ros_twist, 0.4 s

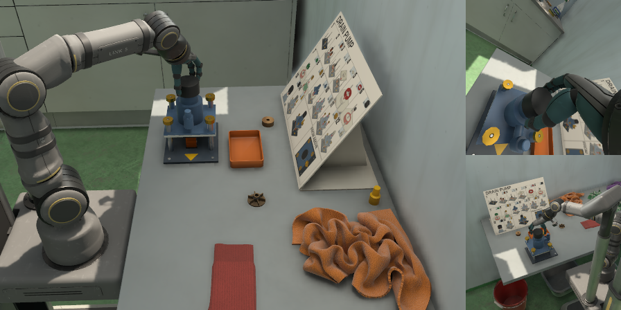R 318 299 177, -1 -1 -100, 46 89 -1, 64, tips 13 2 105, 18 79 106, 3 79 105. Base. Camera 410 -754 809, 1 77 -63, 100 -3 -1

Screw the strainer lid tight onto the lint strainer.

twist: {linear: {x: 0.004, y: -0.002, z: -0.001}, angular: {x: 0.01, y: 0.01, z: 1.99}}
gripper: {position: 0.063}
thumb: {thumb_x: 0.000, thumb_y: 0.000, thumb_z: 0.000}
index: {index_x: 0.002, index_y: -0.005, index_z: 0.000}
middle: {middle_x: -0.003, middle_y: -0.003, middle_z: 0.000}
cmd_vel: {linear: {x: 0.000, y: 0.000}, angular: {z: 0.000}}
